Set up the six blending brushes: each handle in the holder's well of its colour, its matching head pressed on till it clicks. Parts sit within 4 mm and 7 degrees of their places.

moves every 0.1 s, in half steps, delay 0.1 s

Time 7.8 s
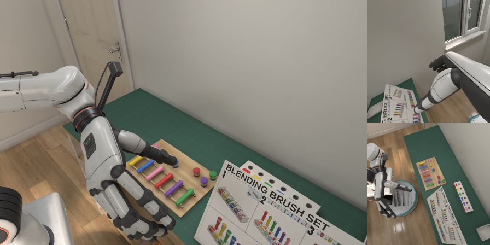C538 R488603333575566492498491400136t521485675i530648677m506649678r482650673l460647646e342560330

hold
R500504500
R500518500e500518500
R500536500e500536500
R500548500e500544500
R503548499e502542501
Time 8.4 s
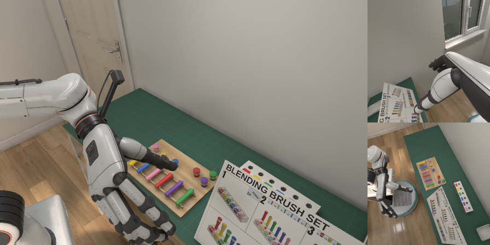C538 R488609333575566492498491400136t521485675i530648677m506649678r482650673l460647646e342563330

R501546498e500542500
R500542500e500542500
R500534500e500542500
R500520500e500536500
hold
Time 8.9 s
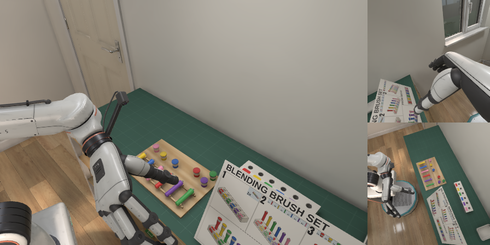C538 R488620333575565492498491400136t521485675i530648677m506649678r482650673l460647646e342575330

R500500500
hold
hold
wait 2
Ri501500500r500489502l500498501
Ri502500500m502500500r500447494l502472509
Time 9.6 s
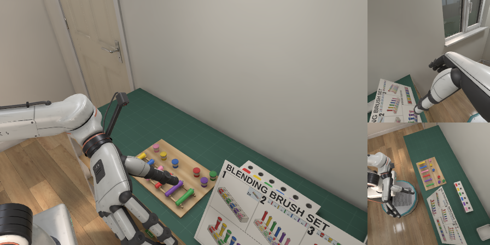C538 R488620333575565492498491400136t521485675i530648677m506649678r482650673l460647646e342577330

Ri503500500m503500500r502412457l508428497
Rr503424428l510412459
Rr502463436l506442434
Ri501500500r501493467l502480446
Rl500500475
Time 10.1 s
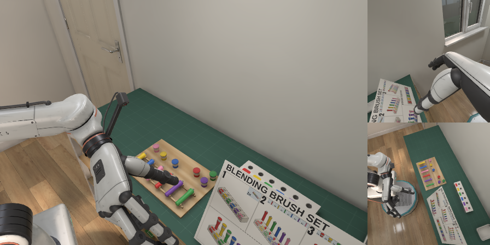C538 R488620333575566492498491400136t521484675i533648677m509649678r485556602l469555593e342577330

Rr501500497l501500497
R501504507499500502500t500505501i500492501m500494500r501501494l501501496
R503512520496500507500t500511501i500486501m500489500
R505520534494500512500t500512501i500486500m500488500
R506528550494498517500t500513500i500489500m500488500
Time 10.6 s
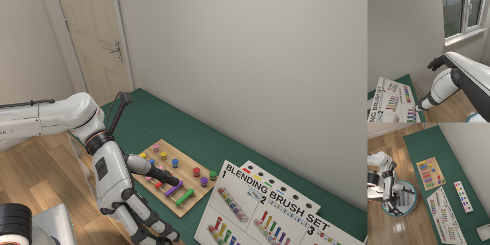C538 R488622336573568491498489401125t522492677i533637678m508641678r486557595l470556585e344576330

R503536564492496520500t500512500i500489500m500488500
R498544578489492526500t500513500i500487500m500488500
R496548583491488527500t500513500i500488500m501488500
R490550585493484528500t500512500i500488500m501488500
R486552585493482528500t500511500i500488500m500488500
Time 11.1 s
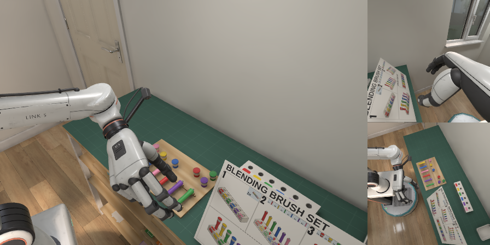C538 R486634355557581488508480402087t522512677i533618678m509623678r486557594l470556585e360572334

R485550582493482528500t500510500i500488500m500488500
R483554581493482528500t500510500i500488500m500488500
R481552580493482526500t500509500i500488500m500488500
R479554581494484524500t500509500i500488500m500488500
R479552581493486523500t500509500i500495500m500488500
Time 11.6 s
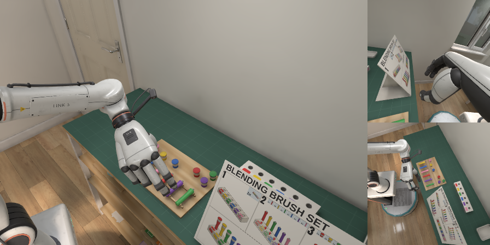C538 R481649378538592487528476407053t522527677i533599678m509603678r486557594l470556585e373570342

R479552581492486525500t500510500i500495500m500495500
R479550584491486527500t500510500m500495500
R480550587490484529500t500506499i500494499m500496499r500501498l500500499
R482548587490484529500t499500500i500499500m500498500r500500499l500499500
R482548587490484529500t500501500i500499500m500499500
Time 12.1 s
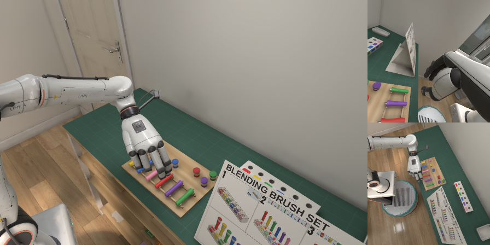C538 R474663401517596480545474414030t522540676i533591678m509592678r486557593l470556584e386572359

R481548585490484529500t501511498i499495499m500495499r500500498l501500498
R479550584492484529500t500501500i500501500m500499500r500500501l501500500
R479552581492484529500t500499500m500501500r500500501
R480552575494484529500t499495501l500500501
R479550568495486527500
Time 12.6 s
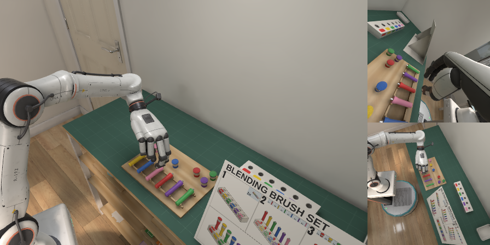C538 R467677424495595469562479425029t522541676i533592678m509592678r486557594l470555585e397580381

R482544553496488521500
R482540540498490517500
R486536522501494512500
R494528508
R497518501
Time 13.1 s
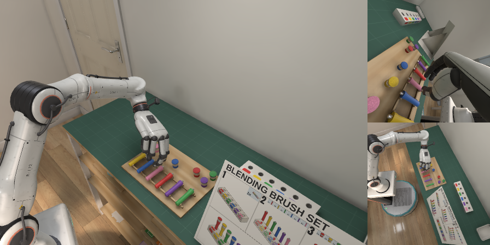C538 R462689435482592464571487431031t521540676i533592678m509592678r486557594l470555585e401590394

R499506497502500501500
hold
hold
hold
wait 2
R500496496
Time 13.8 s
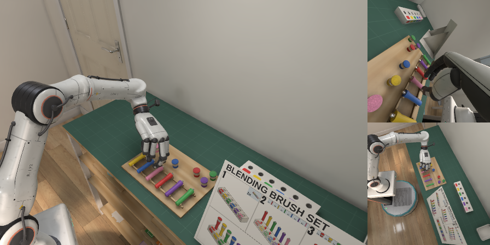C538 R462690435482592465571488431031t521540676i533592678m509592678r486557594l470555585e402590394

hold
hold
hold
R502510496
R506522496
R510536494
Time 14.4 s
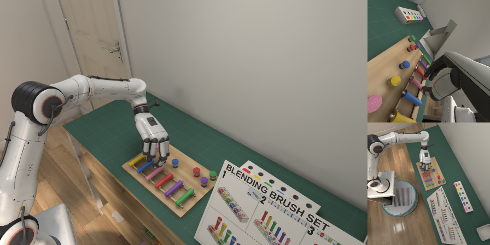C538 R462691435482592465571488431031t521540676i533592678m509592678r486557594l470555585e402590394

R508540493
R505538494502498501500
R502530496t500502500i500498500m500498500
R500520496t500504500i500499500r500500499
R500512496t500502500i500498500r499500500
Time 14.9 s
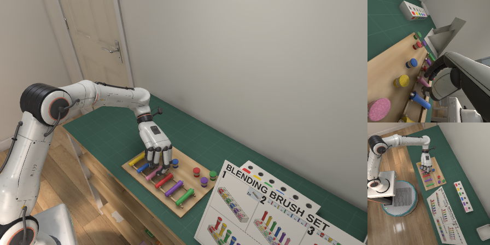C538 R464702434481592465572488432029t521541676i533591678m509592678r486557594l470555585e404594397

R499506497t500504499m500498499r500500499
Rt500499500m500499500r500501500
R499498497500500500500
Rt500500501i500498500m500499501r500500501
Rt500503500i500495500m500496500
Rt500504500m500495500
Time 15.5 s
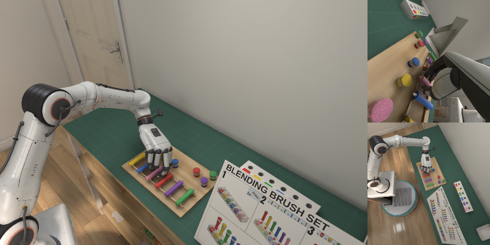C538 R464703434482592465572488431025t521543676i533590678m509590678r486557594l470555584e405594398

Rt500505500i500495500m500495500
Ri500495500m500495500
Rt500499500i501500500m499500500
Rt500505498i500499499m500499499r500500498l500500499
Rt501512496i499496498m500496497r500500496l501501497
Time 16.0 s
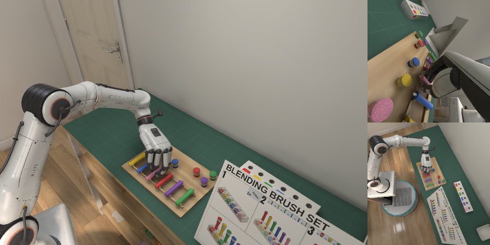C538 R464703434482592465572488431015t522547677i534583678m509583678r486557594l470555584e405594398

Rt502519494i498492497m500492496r500500496l501501496
R499498497r500500496l501501496
Rt502517495i498492498r500500496l501501496
Rr500500496
Rr500501496l500501497
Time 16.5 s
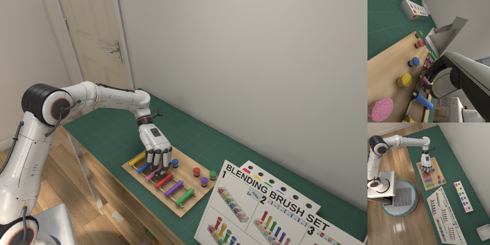C538 R464703434482592465572488431012t522549676i533583677m509582676r486557589l470557579e405594398

R499496497i499492497r499501496l500501497
R499484497
R502466496r499501496l500501497
R510450494502502496500
R525444490503504490500r500501497l500501497
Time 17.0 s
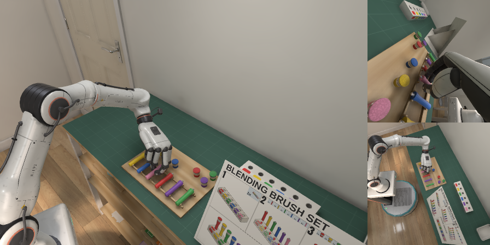C538 R464699434482592465572488431012t521549676i533583677m509582676r486558582l469559574e404592395

R549454483505508482500r500502498
R574466475507512472500
R587476470509514469500
R590480470509514469500r499502499
R590480470509514469500
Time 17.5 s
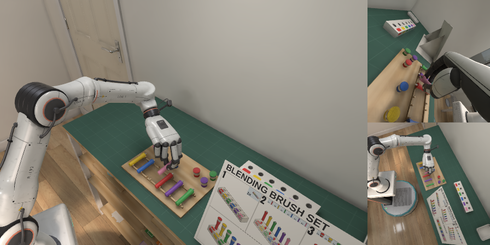C538 R483689429499596473561479424012t521550676i533583677m509582676r486560580l469559572e407590391

R588482469510512467500
R591484468511512470500
R592484469511512470500
R594486470512512472500
R592486469511510474500
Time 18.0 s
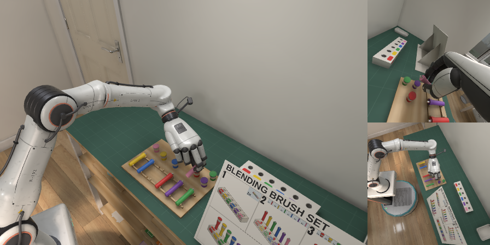C538 R507685423521596480546473415012t521550676i533583677m509582676r485561579l469559572e412591388

R592488466511510474500
R592490466511510474500
R594492465509510473500
R590494465509510473500
R591496463510508471500
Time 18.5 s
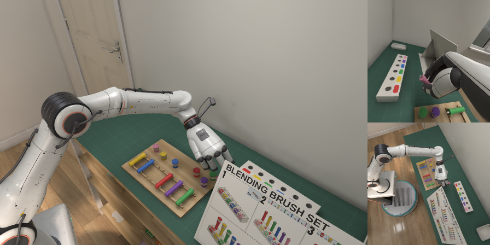C538 R534682414541590487530473409012t521550676i533583677m509582676r485561579l469559572e422596387

R592496462511508470500
R589498462511508470500
R590498465511508470500
R590498465512508468500
R590500465514508469500
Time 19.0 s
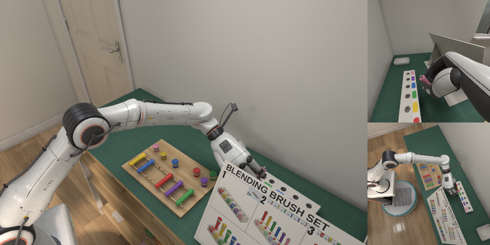C538 R561681405562578491515477404012t521550676i533583677m509582676r485561579l469559572e433605385

R587500466515508467500
R584500467515506467500
R578500466516506468500
R575502464516508468500
R562504467515508472500
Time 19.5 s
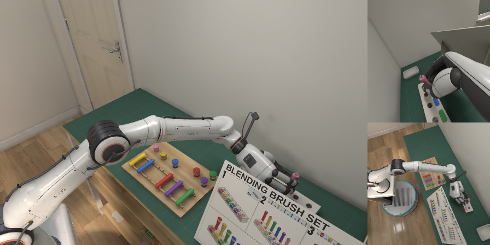C538 R586680396581558495502488401012t521550676i533583677m509582676r485561579l469559572e444619383

R554508469514506473500
R537512476511504479500
R525520481507502486500
R514522491505502491500
R505518496
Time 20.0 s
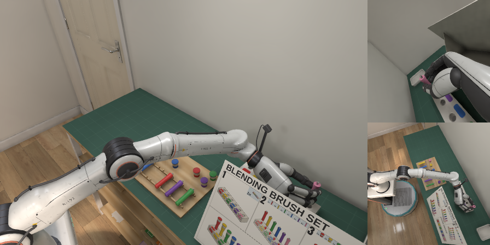C538 R600682388591540496495500400012t521550676i533583677m509582676r485561579l469559572e451632381

R498508499
hold
hold
R498498499
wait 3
R496498500
hold
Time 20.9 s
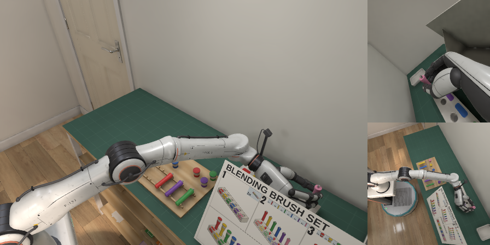C538 R601685388592539495495500400012t521550676i533583677m509582676r485561579l469559572e452635381

hold
hold
hold
R494502499
R491504500
R489504499
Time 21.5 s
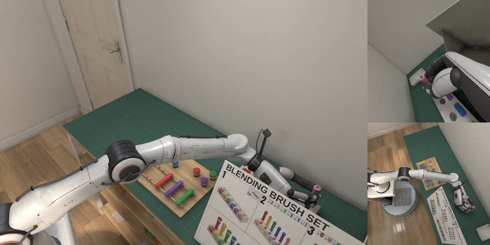C538 R600686388592539495495501400012t521550676i533583677m509582676r485561579l469559572e452634382

R492506498
R496506498
R498510499t501517494m499494498
R498510499
R498510499
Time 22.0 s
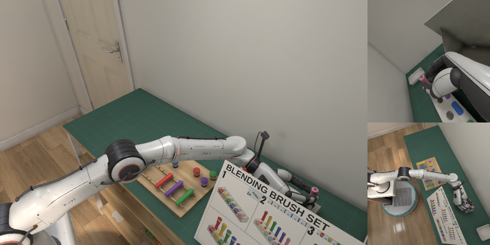C538 R599688388592539495495500400012t521550676i533583677m509583677r485561579l469559572e452633382

R498508499
R496508498
R496510498
R498510499
R498508499
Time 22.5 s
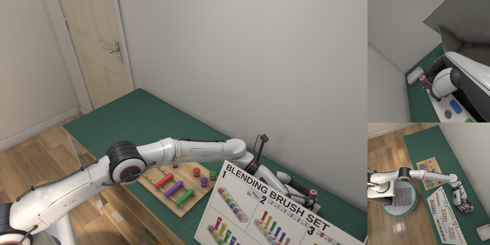C538 R599692388592539495495500400011t520550675i533583677m508583677r485561579l469559572e452635382

R498508499
R498510499
R498510499
R498508499
R498508499t502512497i499493498m500494498
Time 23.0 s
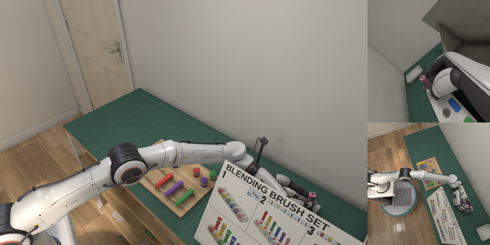C538 R599695388592539495495500400011t521550675i533583678m508583677r485561579l469559572e453637382

Rt501505499i500497499m500498499
Rt500499500i500501500m500501500
hold
Rt500499500i500502500m500502500
R498498499t500498500i500502500m500502500
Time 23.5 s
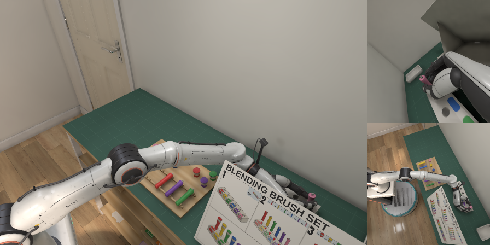C538 R599696388592539495495500400015t520548676i534584678m508584677r485561579l469559572e453638382

Rt500496500i500505500m500506500r500499501l500499501
Rt501495500i500505500r500498506l501498505
Rr500498505l500498504
Rr500498509l501498508
Ri500501500r500500506l501499505
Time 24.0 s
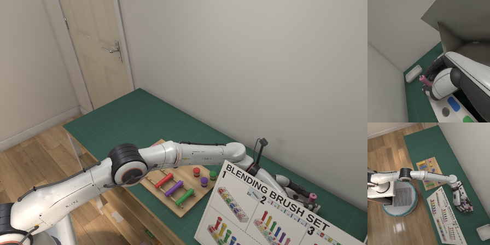C538 R599696388592539495495500400026t521543676i534590678m508590677r485559584l469557576e453638382

Rr500500505l501500504
Rt500499500r500500503l501500502
Rr500500503l500500502
Rl500500502
R496496498t500498500i500501500m500502500r500499502l501500502
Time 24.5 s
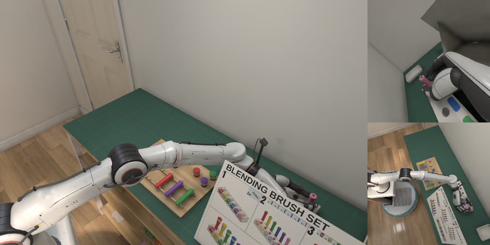C538 R599696388592539495495500400027t521542676i534591678m508591678r486558592l469556583e453638382

R487488500t500499500
R474478502499498502500t500499500r500499501l501499501
R459470510496498507500
R447468520491498513500
R442470531486494522500
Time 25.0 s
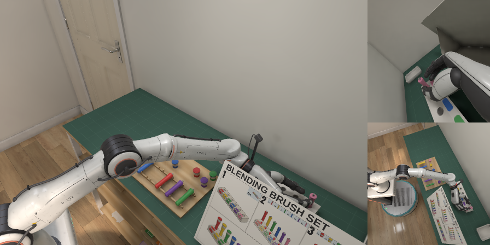C538 R592691390591542496496498400030t521541676i534592678m508593678r486557594l470555584e450629382

R440476534485492528500
R439482536484492532500
R439486536483490534500
R437488535483490534500
R434490532484490532500
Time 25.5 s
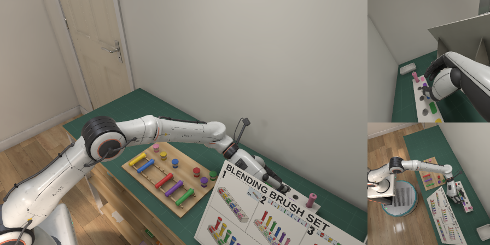C538 R573687400575566494509482402030t521541676i534592678m508593678r486557594l470555584e439612385

R428494531485490533500
R422494525487490534500
R413494525486490536500
R408496522486490536500
R404498520487488534500
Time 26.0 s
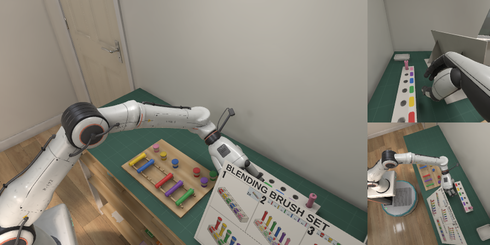C538 R553686407555583491523474406030t521541676i534592678m508593678r486557594l470555584e431603385

R399498518487488534500
R398498515486488536500
R402500515486486536500
R405502514487486534500
R409502512487486534500
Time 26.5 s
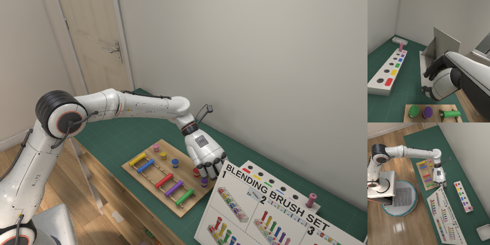C538 R522687411527595484544473415030t521541676i534592678m508593678r486557594l470555584e417591384

R413502512486486536500
R421502509485488533500
R422502512486488536500
R425502511486488536500
R432504510490488533500
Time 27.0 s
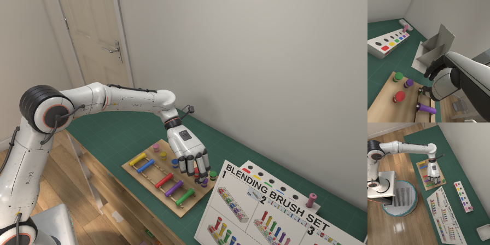C538 R499688414500596472562478425030t521541676i534592678m508593678r486557594l470555584e411588384

R440504507492490529500
R449506508493492526500
R459512506494494521500
R473518500495496513500
R486522497499498506500
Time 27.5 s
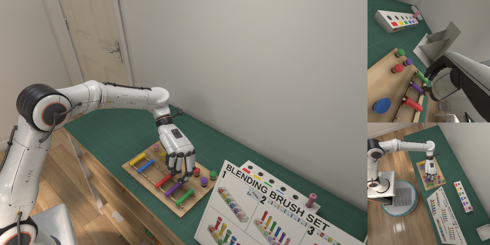C538 R486690415483592465571487430030t521541676i534592678m508593678r486557594l470555584e410588386

R493514496501500503500
hold
hold
R501498498
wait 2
R502498496
hold
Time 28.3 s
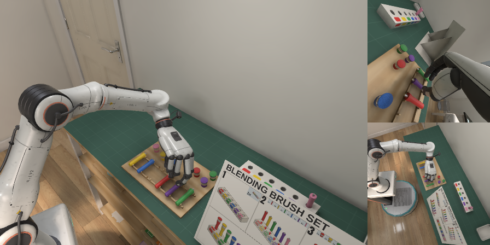C538 R485693415481592465571488431030t521541676i534592678m508593678r486557594l470555584e410589386

hold
hold
R499514497
R499530497
R499540497
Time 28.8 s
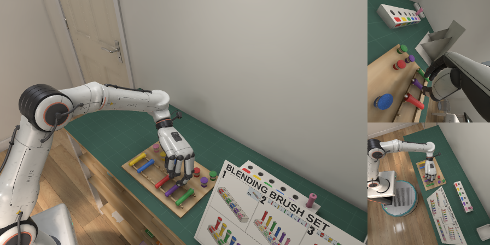C538 R485694415481592465571488431030t521541676i534592678m508593678r486557594l470555584e411589387

R499538497t500501500i500498500m500498500
R497530496i500499500m500499500
R497520496t501507499i499497499m500497499r500500497l500500498
R499508497t500499500i500501500m500501500r500500501l501500500
R499502497t501505499i500498499m500497499r500500499l501500499
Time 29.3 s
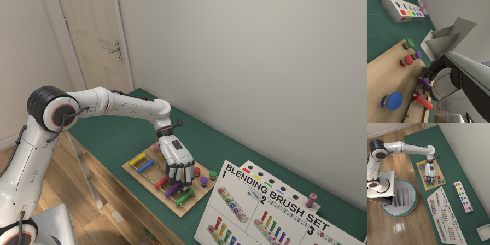C538 R485703415481592465571488431027t521543676i533590678m508591677r486557593l470555584e413592389

Rt500498501i501501501m500500501r500500502l501500501
Rt500505501i500495501m500494501l500500501
Rt500498501i500501501m500501501r500500501
Rt500506499i499497499m500497499r500500498l500500499
Rt500501500i500497500m500498500r500500499l501500500
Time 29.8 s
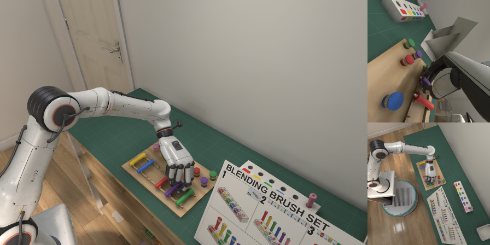C538 R485704415481592465571488431020t522546676i534588678m508587678r486557594l470555585e413592389

Rt500503500i500496500m500495500r500500501
Rt500497501i500496501r500500501l500500501
Rt500501500i500499500m500499500
Rt501509497i499496498m500497498r500501497l500501498
Rt501519495i499492497m500493497r500500496l501501496
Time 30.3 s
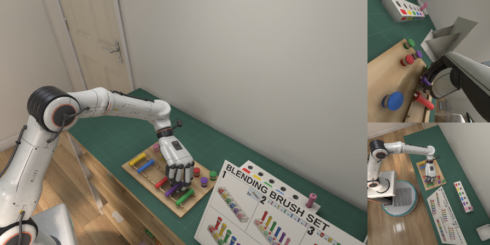C538 R485704415481592465571488431017t521546677i533584678m508584678r486557594l470555585e413592389

Rt502520494i499490497m500491496r500500496
Rm500492497r500500496l501501496
Rr500500496l501501496
Rt501518494r500500496
Rr500501496l500501497
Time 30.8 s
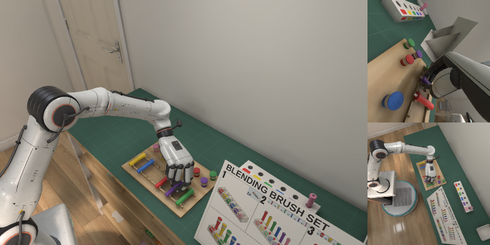C538 R485704415481592465571488431012t522549676i534583678m509582677r486557588l470557579e413592389

Rr500501496l500501497
R499490497
R499476497r499501496l500501497
R506458496499502497500
R513444496501504494500
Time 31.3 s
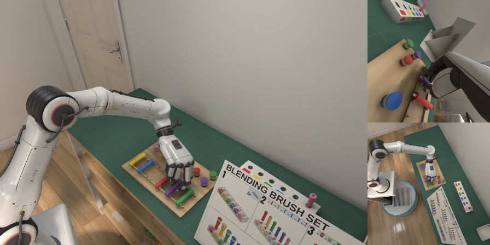C538 R485701415481592465571488431012t522549676i534583678m509583677r486558582l470558575e412591389

R530448493505506487500r500502498l500501499
R550464490507510477500
R564478485509512469500
R566484485510512467500
R567486487512512468500
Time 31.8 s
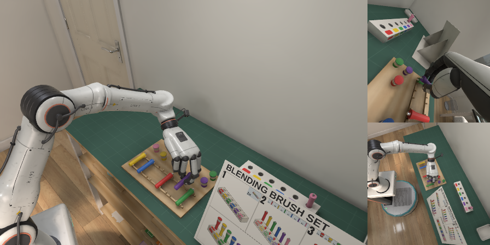C538 R496691413495596471563481425012t522549676i534583678m509583677r486560580l469560572e412589385

R570486486511514470500
R572488487511514470500
R575488489512514468500
R578490488512514468500
R582490486512514468500
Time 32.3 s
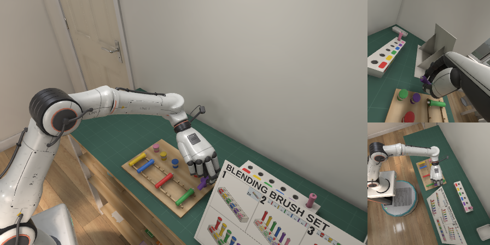C538 R520687411522596481544473414012t522549676i534583678m509583677r486560579l469560572e419592385

R586492486512512468500
R586492486512512468500
R586494486512512468500
R588494482511512465500
R583494482511512465500
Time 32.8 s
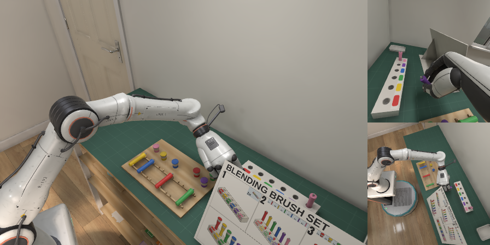C538 R543685408544589487526473407012t522549676i534583678m509583677r486560579l469560572e426599386

R579494482512512468500
R576494483512510468500
R574494482513510466500
R568492486515510467500
R565492484515510467500
